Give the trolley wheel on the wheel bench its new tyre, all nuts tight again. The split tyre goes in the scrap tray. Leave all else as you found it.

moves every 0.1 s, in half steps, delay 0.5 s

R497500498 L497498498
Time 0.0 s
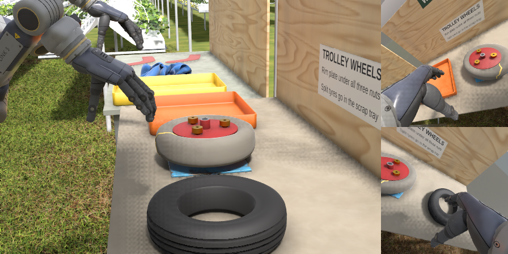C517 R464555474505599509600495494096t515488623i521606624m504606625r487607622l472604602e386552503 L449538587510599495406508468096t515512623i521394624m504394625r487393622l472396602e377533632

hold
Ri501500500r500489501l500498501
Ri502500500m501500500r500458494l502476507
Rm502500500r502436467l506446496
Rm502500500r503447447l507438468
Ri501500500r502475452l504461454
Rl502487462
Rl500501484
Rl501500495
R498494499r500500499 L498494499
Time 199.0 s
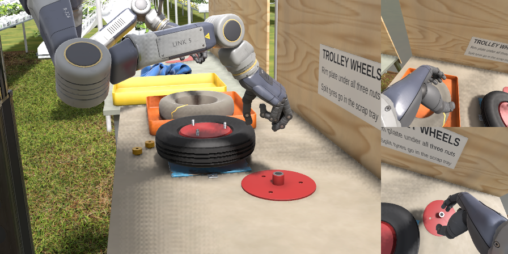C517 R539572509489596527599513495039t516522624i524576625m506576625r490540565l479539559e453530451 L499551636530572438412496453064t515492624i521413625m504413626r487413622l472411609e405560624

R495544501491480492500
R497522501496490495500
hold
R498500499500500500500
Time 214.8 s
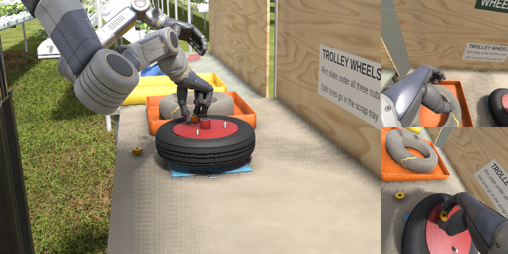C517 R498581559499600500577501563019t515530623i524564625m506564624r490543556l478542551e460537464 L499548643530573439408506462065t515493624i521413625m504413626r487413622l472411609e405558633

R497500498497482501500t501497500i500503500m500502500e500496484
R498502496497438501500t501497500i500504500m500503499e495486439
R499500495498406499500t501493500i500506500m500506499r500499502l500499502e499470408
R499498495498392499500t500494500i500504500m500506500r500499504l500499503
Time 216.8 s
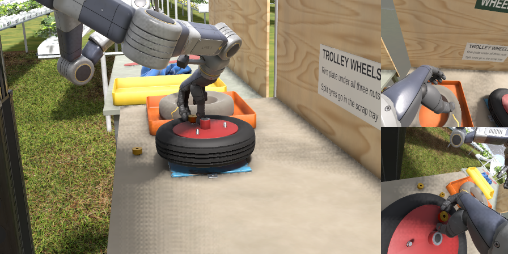C517 R499581559500600499433500574035t515522625i524572625m506572625r490540566l479539560e481519474 L499548643530573439408506462065t515493624i521413625m504413626r487413622l472411609e405558633

R500500496498504499500t501515496i498491497m500492497r500500498l500500498
R500500496501550498500t502526490i497485494m499488494r500500497e495510457
R499498495501588498500t504531487i497482493m499485493l501500497
R498498496500612500500r500500497l501500497e471528392
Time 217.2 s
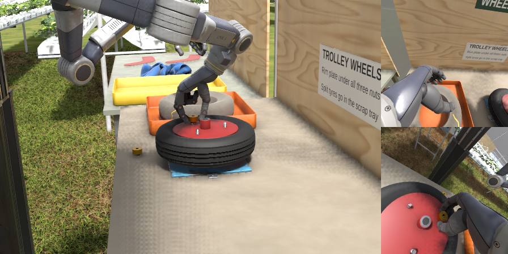C517 R499581560500600500400500501023t515527625i525565626m506564626r490540566l479539560e490513497 L499548644530573439408506462065t515493624i521413625m504413626r487413622l472411609e405558632

R498496496500620500500i497482494m500485494r500500497
R495496497500618500500t507529489r500500497l500500498e449526390
R494496499501614498500r500500497l500500498
R496496500501606498500t507528489i497483494m499486494l500500498e452510420
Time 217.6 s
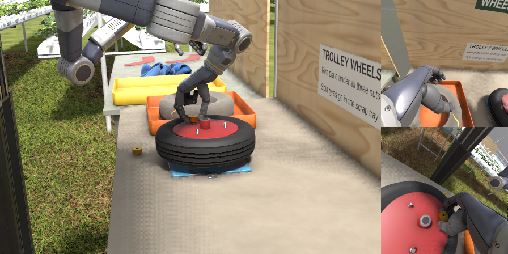C517 R499581559500600500400500505020t513529624i524564626m506563625r490540564l479539558e490512498 L499548644530573439408506462065t515493624i521413625m504413626r487413622l472411609e405558633

R496494500502596501500t507524491i498486495m499488495r500501497l500501498
R496494500502588501500t507520493i498488496m499491496l500501498e457522458
R496496500501584498500t506517495i498489497m500492497l500501498e453540474
R496496500501584498500t505516496m500493498r499501499
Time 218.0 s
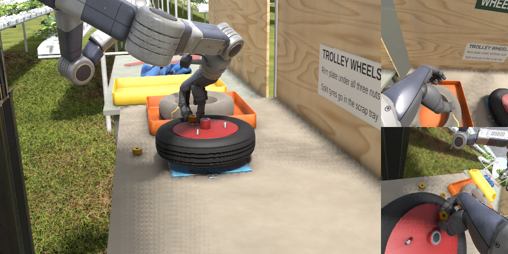C517 R499582559500600499446501584018t512530624i524564626m507563625r490540561l479539555e482518475 L499548644530573439408506462065t515493624i521413625m504413626r487413622l472411609e405558632

R494496499503584499500t505517495m500493497r499501499l500501499
R494496499503586499500t504518495i498487496m499492497
R494498499500596500500i498488496r500501499
R491498499500606500500t504520493i497486495m500491496r500502499
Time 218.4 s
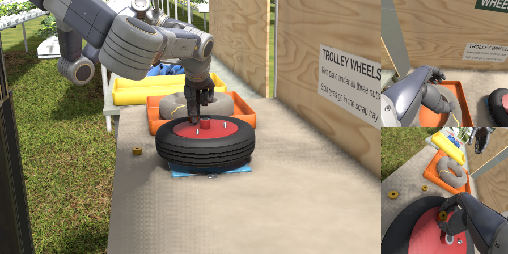C517 R499582559500600499505501600019t514529624i525564626m506562625r491540558l479540553e472521462 L499548643530573439408506462065t515493624i521413625m504413626r487413622l472411609e405558633

R492498502501612498500e466576601
R493500503501612498500t504516495i498488496m500493497
R493500503501594498500t501506499i500496499m500497499r500499500e504530595
R495498504500570500500t501500500i501501500m499501500
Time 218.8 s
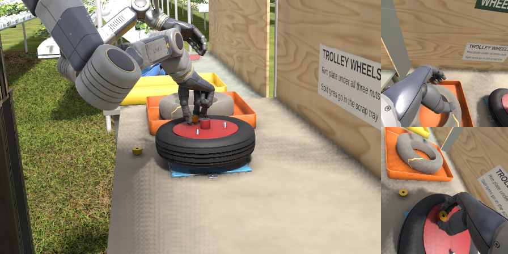C517 R499582558499600499569501572019t515529624i525564626m506562625r490541557l478541551e461535463 L499548643530573439408506462065t515493624i521413625m504413626r487413622l472411609e405558632

R495498504500538500500t500498500i500502500m500502500
Rt501497500i500504500m500503500
Rt501496500i500504500m500503500
Rt501494500i499508500m500508500r500499502l501498502
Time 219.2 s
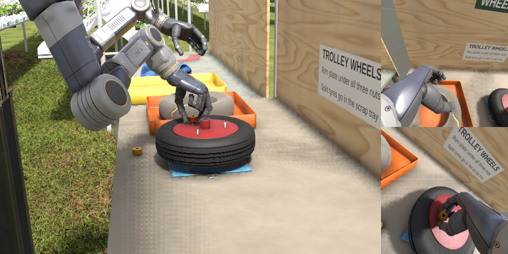C517 R499582558500600500600500509019t514529624i524564626m506561625r490543556l478542551e453551482 L499548643530573439408506462065t515493624i521413625m504413626r487413622l472411609e405558633

Ri499505500m501509500r500499506l500498505
R498500499500502500500t500497500m501507500r500499505
Rm501502500
R499498497500490500500m500499500r500500502l501500502
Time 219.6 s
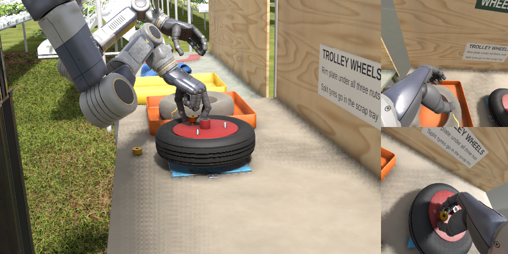C517 R498582559500600500597500476025t514526624i525567626m505565625r490542556l478542551e455552492 L499548643530573439408506462065t515493624i521413625m504413626r487413622l472411609e405558633

R499498497501468498500m500498500r500500502
R498498496501440498500i500499500l501500502e485492440
R499498495500410500500r500500502l500500502
R500496496500394500500r500500502e510454397
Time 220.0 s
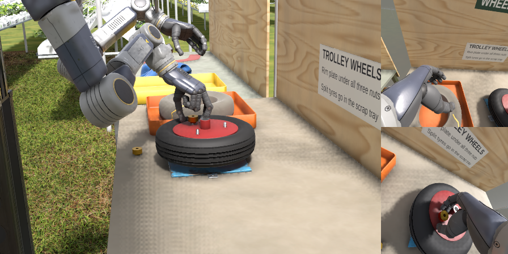C517 R498582559500600500597500476037t515521624i524573626m506574625r490541561l478539556e455552492 L499548644530573439408506462065t515493624i521413625m504413626r487413622l472411609e405558633

R500496496502390501500r500500502l500500502
R501496498502394501500r500500502
R502496501502402501500
R501496503502410501500
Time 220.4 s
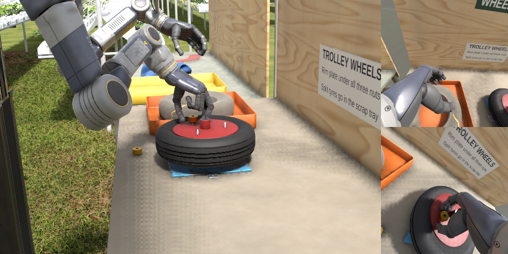C517 R498582559500600499600500509037t515521624i524573626m506572625r490541563l479539558e453552485 L499548644530573439408506462065t515493624i521413625m504413626r487413622l472411609e405558633

R499496502502416501500
R499496502500418500500
R499496502502418501500
R499498502502412501500
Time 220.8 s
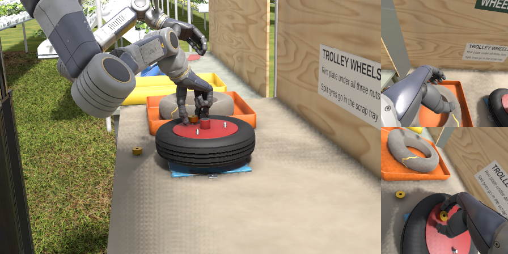C517 R498581559500600499563501578036t515521624i524572626m506572625r490541566l479539560e458539465 L499548643530573439408506462065t515493624i521413625m504413626r487413622l472411609e405558633

R497500501502402501500
R497500501502392501500
R497498501502386501500e557476596
R500498500501382498500t500505500i500493500m500494500
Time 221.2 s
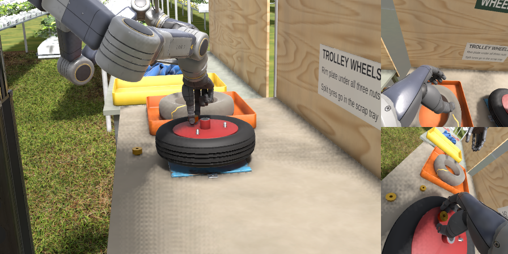C517 R499581559500600498504502600036t515521624i524572626m506572625r490541566l479539560e471522461 L499548643530573439408506462065t515493624i521413625m504413626r487413622l472411609e405558633

R500500500501380498500t500511500m500490500e543466616
R498500499500388500500i500493499m500495500
R498500499500414500500t500504500i500495500m500494500
R498500496500448500500t501505498i499494498m500496498l500500499
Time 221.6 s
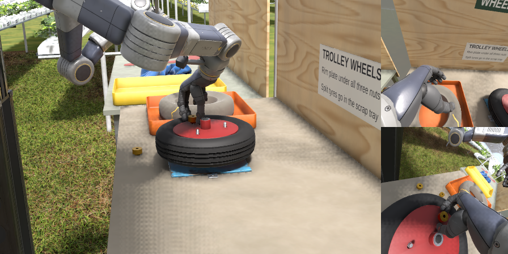C517 R499581559500600499435500576036t515521624i524572626m506572625r490541566l479539560e480520474 L499548643530573439408506462065t515493624i521413625m504413626r487413622l472411609e405558632

R498500496498498499500t501517494i498488496m500491496r500500497l500500497e501494505
R499500495498546499500t502522493i498487496m500491496l501500497e496504463
R500498496500586500500t502522493r500500497
R498498496501610498500t504523492i498487496m499490496r500500497l501501498e473530396
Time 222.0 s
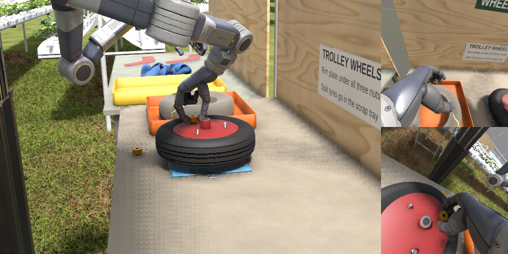C517 R499581559500600500400500502023t515528625i524566626m506566626r490541566l479539560e489513497 L499548644530573439408506462065t515493624i521413625m504413626r487413622l472411609e405558633

R497498498501620498500t504526490i497486495m499488495r500500497l501500498
R497496498500620500500t505529488i497484494m499486494l500500498e449528390
R496496500502616501500r500500497l500500498
R496496500501610498500l500500498e450512417
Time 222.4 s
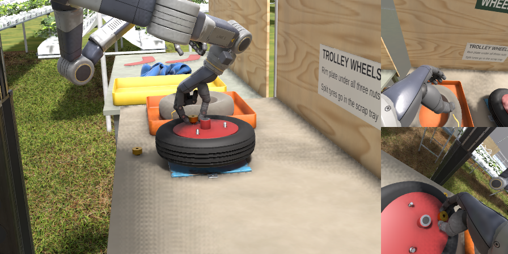C517 R499582559500600499401500512019t514529624i525564625m507563625r490541564l479539557e490513499 L499548644530573439408506462065t515493624i521413625m504413626r487413622l472411609e405558632

R496494500501598498500r500501497l500501498e455510438
R497494501503588499500e452528460
R497496501503586499500
R497496501501584498500t506529488r499501498l500501498e457548491
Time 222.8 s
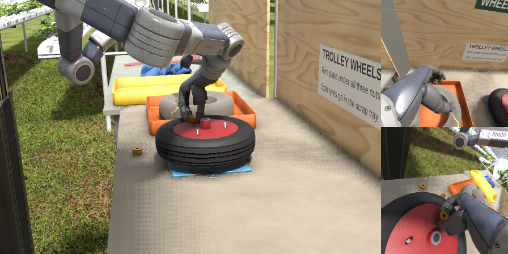C517 R499582559500600499445501584018t514530624i525564625m506563625r490540561l479540555e482519476 L499548643530573439408506462065t515493624i521413625m504413626r487413622l472411609e405558632

R498496499500584500500
R497496498500590500500
R496498500501600498500
R493498500501608498500
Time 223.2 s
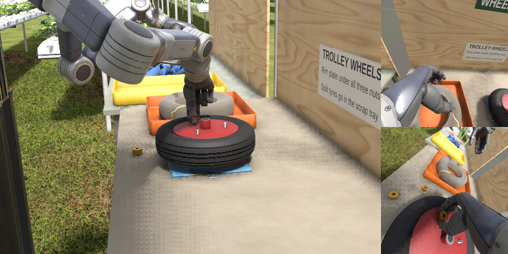C517 R499582559500600499513501599018t514530624i525563625m506563625r490541558l479541553e471523462 L499548643530573439408506462065t515493624i521413625m504413626r487413622l472411609e405558632

R495498501499612497500e465572602
R495498501498610499500t504522492i497487496m500490496r500501500
R496498502498590499500t501508498i499496499m500496499e509524591
R496500502498560499500t500499500i500501500m500501500r500499500
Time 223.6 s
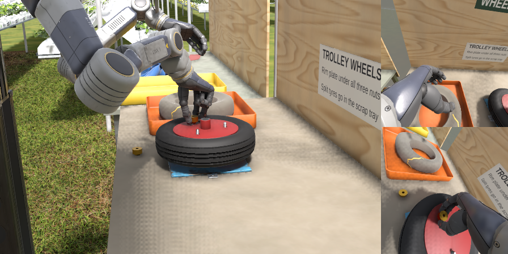C517 R499582559499600499564501577018t515530624i525564625m506563625r490542556l478541551e460536464 L499548643530573439408506462065t515493624i521413625m504413626r487413622l472411609e405558633

R497498501500512500500t500498500i500502500m500502500r500499500
R497498498500464500500t501497500i500503500m500503500e490498466
R498498496500424500500t501496500i500504500m500503500e488486426
R498498496500400500500t501493500i499506500m500507500r500499504l500500503e500466402
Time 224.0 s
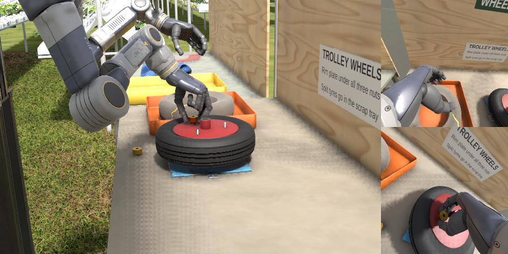C517 R498582559500600500600500498019t515530624i525564625m506564625r490542556l478541551e452552484 L499548643530573439408506462065t515493624i521413625m504413626r487413622l472411609e405558633

R499496497502390501500t501495501l500499503
R501496498502390501500m500504500r500499507l501498506
R503496499502396501500t500499500i499501500l500499503e559410428
R502496501502406501500r500500504
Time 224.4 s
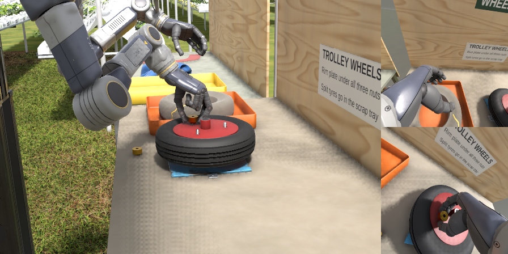C517 R498582559500600499600500502025t514527624i525567625m506567625r490541556l478541551e453553487 L499548644530573439408506462065t515493624i521413625m504413626r487413622l472411609e405558633

R499496502502412501500r500500502l500500502
R499496502502414501500r500500502
R499496502503414499500r500500502
R498496503503412499500l500500502
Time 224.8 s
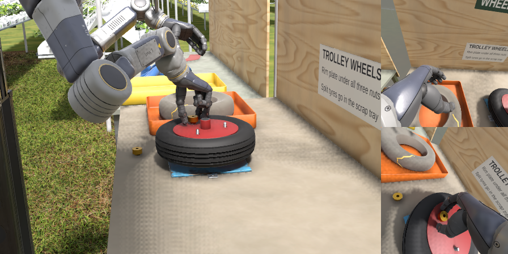C517 R498582559500600499575501566036t515521625i524572625m506573625r490540561l478540554e456542467 L499548643530573439408506462065t515493624i521413625m504413626r487413622l472411609e405558633

R497498501502402501500
R498500499502394501500l501500501
R499500502502388501500e558476595
R499500502500382500500t500503500i500495500m500496500
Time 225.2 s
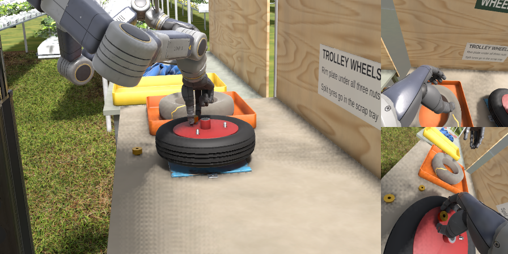C517 R499581559500600499509501600036t515521624i524572625m506573625r490540565l478540558e469524461 L499548643530573439408506462065t515493624i521413625m504413626r487413622l472411609e405558633

R500500500501380498500t500511500m500489500e547464616
R498500499500386500500t500510500i500495500
R497498498500408500500t500504500i500494500m500494500
R498500496500438500500t500498500i500494500m500500499
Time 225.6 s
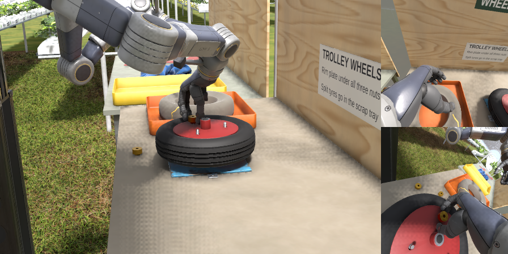C517 R499581559500600500438500579036t515521624i524572625m506573625r490540566l479540559e479521472 L499548643530573439408506462065t515493624i521413625m504413626r487413622l472411609e405558633

R498500496500488500500t500511497i499495499m500495498r500500499l500500499e503492514
R499500495498538499500t501523493i499492497m500490496r500500497l500500497
R500498496499580497500t501521494i499494497m500491497
R498498496501606498500t503520493i499492497m499490496r500500497e474530399
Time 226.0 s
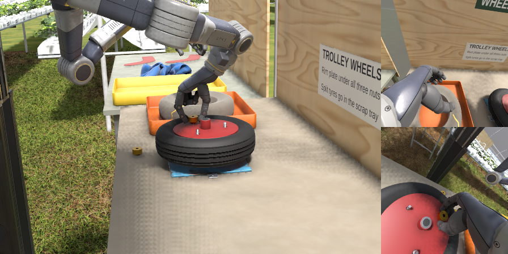C517 R499582559500600500400500505023t515528625i524567626m506564626r490540566l479540559e489514496 L499548644530573439408506462065t515493624i521413625m504413626r487413622l472411609e405558632

R497498498500618500500t504522492i498491497m499488495r500500497l501500498
R495498497500620500500t505525491i498489497m499487494l501501498e450530389
R496496500503616499500t505528489i498487496m500485493r500500497l501501498
R495496501503612499500t505529488r500500497l500500498e446516415
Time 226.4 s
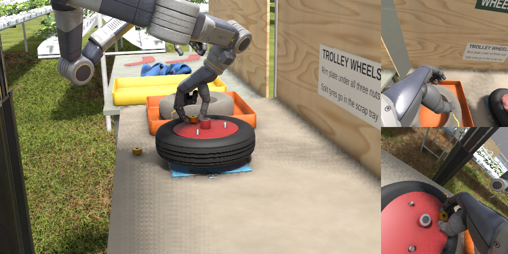C517 R499582559500600499400500508020t514529624i524565625m506563625r490540564l479540558e490513499 L499548644530573439408506462065t515493624i521413625m504413626r487413622l472411609e405558632

R495494501502602501500l500500498
R496494500502592501500r500501497l500500498e448532458
R497496501501588498500
R497496501501588498500e451550492
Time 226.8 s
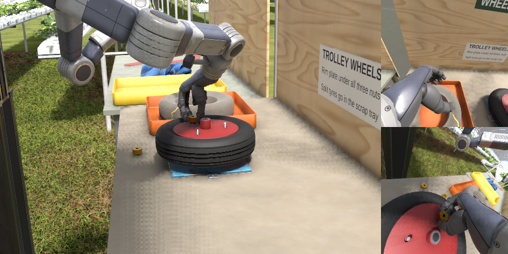C517 R499582559500600499442501581019t514530624i524565625m506563625r490540561l479540555e482519477 L499548643530573439408506462065t515493624i521413625m504413626r487413622l472411609e405558632

R496496500501588498500t506529488r500501499l500501499
R496496500501592498500
R496498500501600498500
R495498501501606498500i497486495r499501499
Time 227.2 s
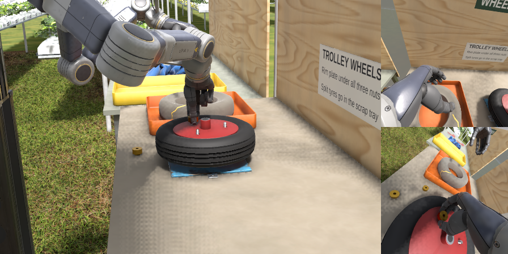C517 R499582559499600499512501599019t514530624i524564625m507563625r490540558l479540553e470524462 L499548643530573439408506462065t515493624i521413625m504413626r487413622l472411609e405558633

R493498503498610499500e468568602
R495500504498608499500t503523491i498489496m499488495
R496500502501590498500t501509498i499496499m500495499r501500500e508522588
R496498502501566498500t500499500i501501500m500501500
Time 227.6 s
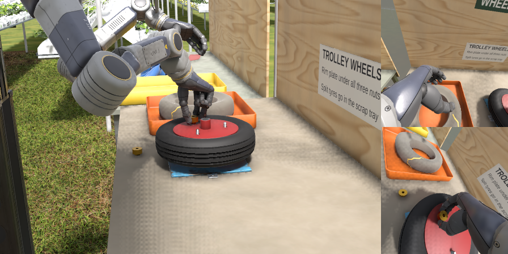C517 R499582558499600500571501570019t515530624i524565625m507563625r490541557l478541551e459538464 L499548643530573439408506462065t515493624i521413625m504413626r487413622l472411609e405558633

R499498502498538499500t501498500i500502500m500502500
R497500501t501497500i500503500m500503500
Rt501497500i500504500m500503500
Rt501493500i500506500m500507500r500498503l500499503
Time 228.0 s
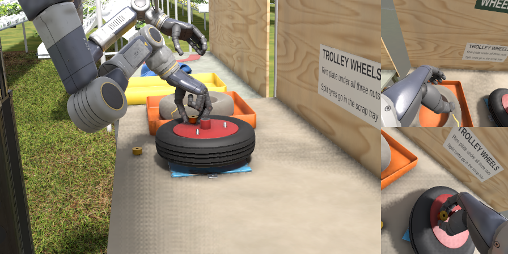C517 R498582559499600500600501508019t515530624i524565625m506563625r490542556l478542551e451552484 L499548643530573439408506462065t515493624i521413625m504413626r487413622l472411609e405558633

Rt500495500i500504500r499498506
Rm500504500l501497504
R498498499500498500500l500499505
R499498497502480501500r500500502
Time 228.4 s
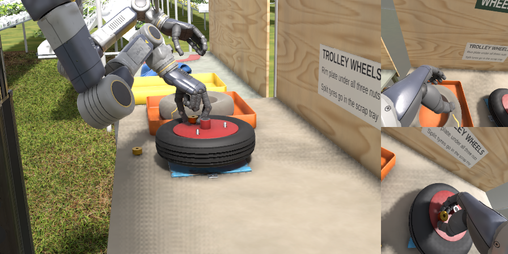C517 R498582559500600499597500476024t515527624i524567625m506566625r491542556l479542551e454553492 L499548644530573439408506462065t515493624i521413625m504413626r487413622l472411609e405558633

R498498496502456501500r500500502
R498498496500426500500r500500502l500500502e482492429
R498498496501404498500r500500502e498472406
R500496496501394498500r500500502
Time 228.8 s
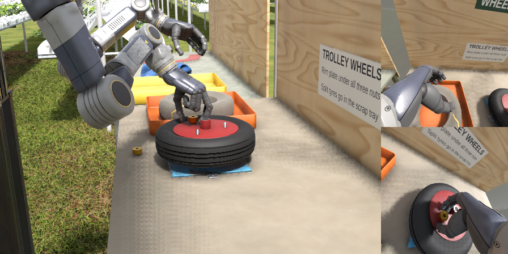C517 R498582559500600499597500476035t515522624i524572625m506573625r490540562l479539555e454553493 L499548644530573439408506462065t515493624i521413625m504413626r487413622l472411609e405558633

R502496497502392501500
R501496498501396503500l501500500
R500498500502404501500
R499496502502410501500
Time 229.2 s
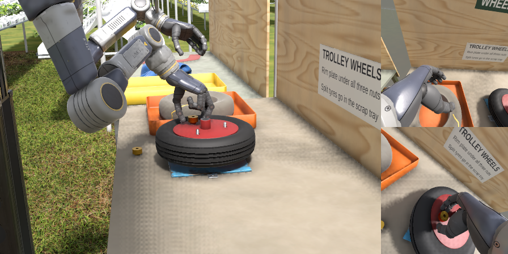C517 R498582559500600499598500518036t515521624i524572625m506573625r490540564l478539559e451553484 L499548644530573439408506462065t515493624i521413625m504413626r487413622l472411609e405558633

R499496502502412501500
R499496502502412501500
R499498502502410501500
R499498502502402501500
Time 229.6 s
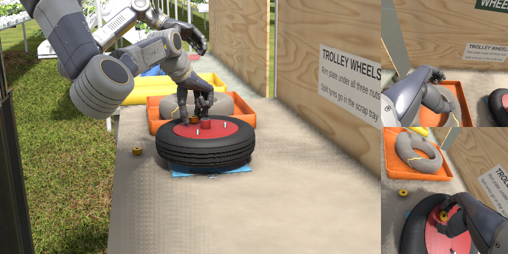C517 R499582559500600499557501582036t515521624i524572625m506573625r490540566l479539559e458539465 L499548643530573439408506462065t515493624i521413625m504413626r487413622l472411609e405558633

R497498501503394499500
R497500501503388499500e558474590
R500500500500382500500t500502500i499497500m500497500
R500498500500380500500t500510500i499490500m500489500e551462618
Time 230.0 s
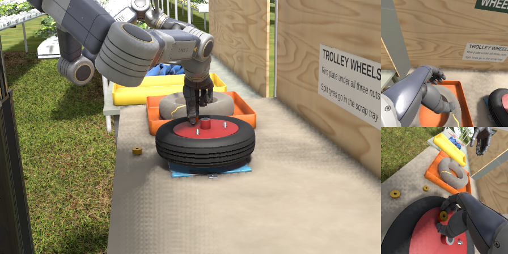C517 R499581559500600499494501600036t515521624i524572625m506573625r490540566l479539559e470524462 L499548643530573439408506462065t515493624i521413625m504413626r487413622l472411609e405558633

R497500501500384500500t500506499i499498500m500497499
R498500499500406500500t500500501i500499500m500498500
R498500496500434500500t499500500i500499500m500499500e510482562
R499500495500484500500t501512497i499492498m500492498r500501499l500500499
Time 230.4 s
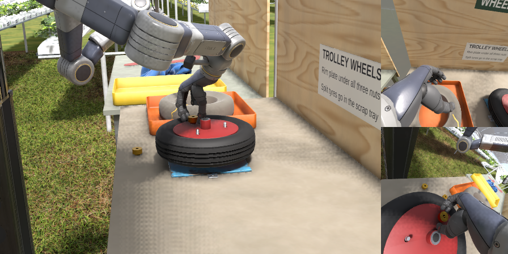C517 R499582559500600500424500565036t515521624i524572625m506573625r490540566l479539559e481520477 L499548643530573439408506462065t515493624i521413625m504413626r487413622l472411609e405558633

R499500495499532497500t502525492i499486496m499486495r500500497l500500497
R499500495499576497500t503529489i498484495m499485494e490518431
R498498496500606500500i498486496r500500497
R498498496500618500500t506528490i498485496r500500497l501501498e461534389
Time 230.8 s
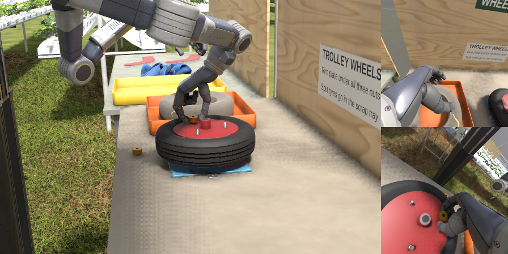C517 R499582560499600500400499494027t515526624i523568625m506567625r490540566l479539559e489514500 L499548644530573439408506462065t515493624i521413625m504413626r487413622l472411609e405558632

R497498498500620500500l501501498
R495496497501618498500i498485495r500500497l501501498e442528398
R494496499501614498500t507528489r500500497l500500498
R496496500503604499500
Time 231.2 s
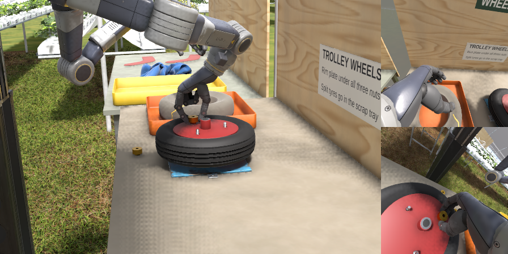C517 R499582559500600499403501526018t513530623i524564625m506562624r490540563l479539557e489515495 L499548644530573439408506462065t515493624i521413625m504413626r487413622l472411609e405558633

R496496500503594499500r500501498l500500498e445534456
R496496500502590501500
R496496500502590501500e448550490
R496498500501590498500r499501499l500501499
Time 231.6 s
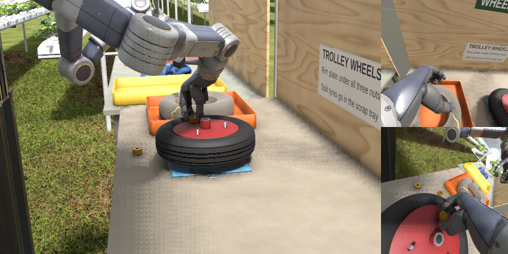C517 R499582559501600498458502591018t513530624i525564625m505562625r490540560l479540554e479522472 L499548643530573439408506462065t515493624i521413625m504413626r487413622l472411609e405558633

R496498500501594498500
R493498500501600498500
R493500500501608498500i497484494r500501499l500501499
R493500503501610498500e466566601
